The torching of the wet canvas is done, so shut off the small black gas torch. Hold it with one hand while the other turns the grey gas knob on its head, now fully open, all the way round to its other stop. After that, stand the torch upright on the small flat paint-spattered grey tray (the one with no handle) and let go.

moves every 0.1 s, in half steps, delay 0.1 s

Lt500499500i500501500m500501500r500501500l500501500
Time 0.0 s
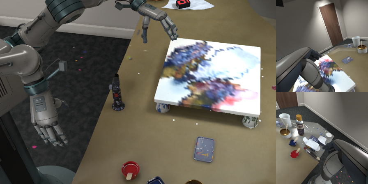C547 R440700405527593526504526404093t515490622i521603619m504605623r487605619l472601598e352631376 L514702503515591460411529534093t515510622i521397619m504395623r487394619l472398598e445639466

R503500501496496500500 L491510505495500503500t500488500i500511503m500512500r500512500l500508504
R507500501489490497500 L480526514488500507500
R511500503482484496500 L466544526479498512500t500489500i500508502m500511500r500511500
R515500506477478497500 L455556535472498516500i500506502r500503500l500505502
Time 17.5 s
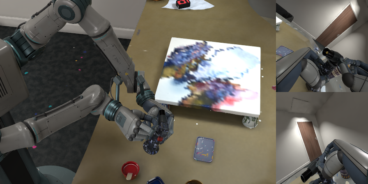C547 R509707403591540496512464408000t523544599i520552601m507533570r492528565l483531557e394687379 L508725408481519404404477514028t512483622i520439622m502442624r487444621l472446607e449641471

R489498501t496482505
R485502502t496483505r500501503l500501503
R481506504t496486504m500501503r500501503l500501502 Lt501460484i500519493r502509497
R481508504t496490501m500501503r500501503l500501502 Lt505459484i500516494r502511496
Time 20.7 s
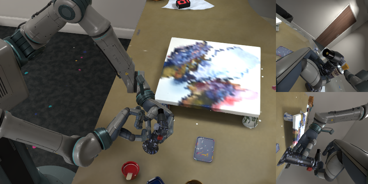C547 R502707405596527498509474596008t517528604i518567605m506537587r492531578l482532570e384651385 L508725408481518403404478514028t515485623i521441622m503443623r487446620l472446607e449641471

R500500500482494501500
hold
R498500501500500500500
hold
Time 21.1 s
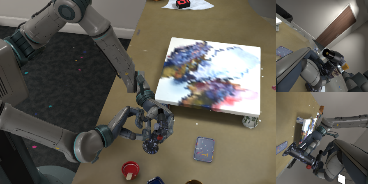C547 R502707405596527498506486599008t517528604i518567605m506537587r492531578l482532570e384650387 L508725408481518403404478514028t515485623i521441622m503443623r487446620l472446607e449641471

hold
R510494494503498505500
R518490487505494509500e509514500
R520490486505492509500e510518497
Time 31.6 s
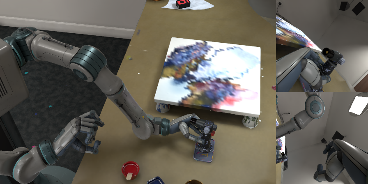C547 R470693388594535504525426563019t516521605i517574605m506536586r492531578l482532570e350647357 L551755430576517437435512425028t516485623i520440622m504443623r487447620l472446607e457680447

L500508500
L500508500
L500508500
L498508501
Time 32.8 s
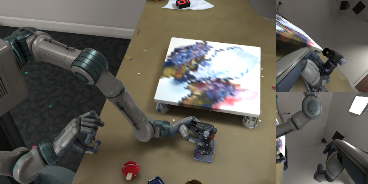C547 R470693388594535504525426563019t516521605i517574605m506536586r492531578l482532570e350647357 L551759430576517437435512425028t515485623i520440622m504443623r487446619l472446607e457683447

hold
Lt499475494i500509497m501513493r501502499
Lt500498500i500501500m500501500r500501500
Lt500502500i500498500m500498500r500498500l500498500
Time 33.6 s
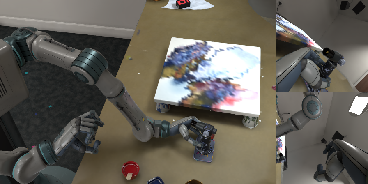C547 R470693388594535504525426563019t516521605i517574605m506536586r492531578l482532570e350647357 L550759430576517437435512425048t515492621i520430623m504427624r486432620l471435608e457683447

Lt500507501m500481499r501476500l500481498
Lt500500501l501486496
Lt500497500i500496499
Ll501494498
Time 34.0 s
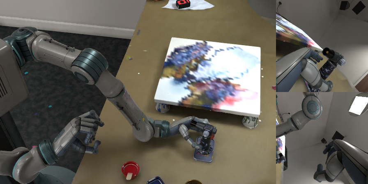C547 R470693388594535504525426563019t516521605i517574605m506536586r492531578l482532570e350647357 L550759430576517437435512425073t515497622i521410623m504409623r487409620l471411604e457683447

Ll501499500
hold
Ll500499500
L498498501
L492496507
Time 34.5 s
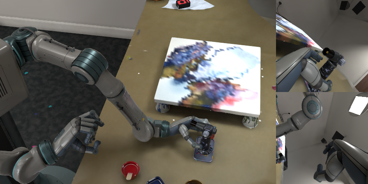C547 R470693388594535504525426563019t516521605i517574605m506536586r492531578l482532570e350647357 L550759430576517437435512425073t515496622i521409622m504408623r487408620l472409604e457683447

L485494513
L475490521
L465482527
L457474534
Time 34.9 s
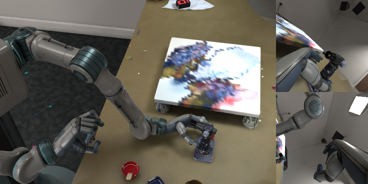C547 R470693388594535504525426563019t516521605i517574605m506536586r492531578l482532570e350647357 L546757433576517437435512425073t515496622i521409622m504408623r487408620l472408603e456678447

L454464537
L459454533
L466454526
L477462520
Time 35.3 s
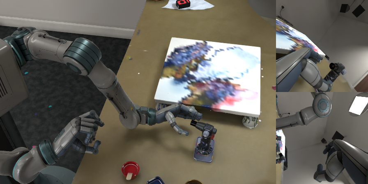C547 R470693388594535504525426563019t516521605i517574605m506536586r492531578l482532570e350647357 L537748441576517437435512425073t515496622i521409622m504408623r487408620l472408603e452667446

L486476512
L494490506
hold
L500500500
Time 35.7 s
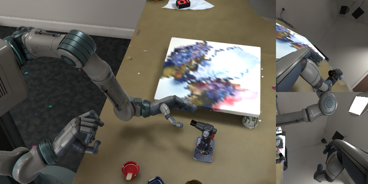C547 R470693388594535504525426563019t516521605i517574605m506536586r492531578l482532570e350647357 L534744443576517437435512425073t515496622i521409622m504408623r487408620l472408603e451664446

hold
hold
hold
hold
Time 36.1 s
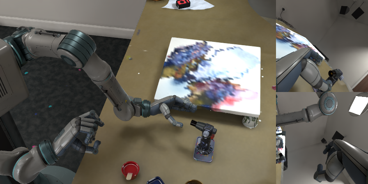C547 R470693388594535504525426563019t516521605i517574605m506536586r492531578l482532570e350647357 L534744443576517437435512425073t515496622i521409622m504408623r487408620l472408603e451664446

hold
hold
hold
hold
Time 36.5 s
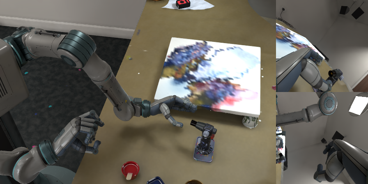C547 R470693388594535504525426563019t516521605i517574605m506536586r492531578l482532570e350647357 L534744443576517437435512425073t515496622i521409622m504408623r487408620l472408603e451664446

done
